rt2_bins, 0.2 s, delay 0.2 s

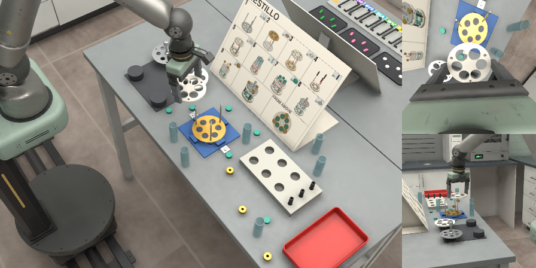R 434 -325 998, 5 -11 -99, -92 -40 0, 101. Base. Camera -68 -1073 2004, 35 47 -81, 81 -59 0

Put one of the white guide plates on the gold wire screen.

0 132 105 121 129 129 136 32 128 128 128
